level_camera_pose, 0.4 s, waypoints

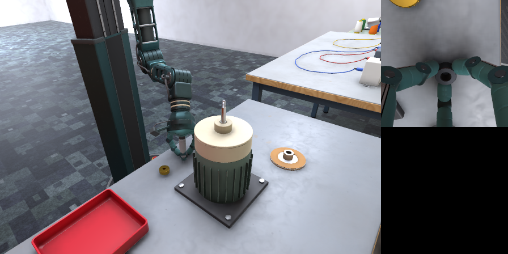R -46 489 625, -1 100 0, -4 0 100, 20, tips 0 -16 152, 17 10 152, -17 10 152. Base. Camera 1224, -2 53 85, 100 5 0
R488622406499600500496500600020t500500500i500500500m500500500 B500500500

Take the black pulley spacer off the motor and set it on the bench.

R488622406500600500495500600024t500497500i502501500m498501500
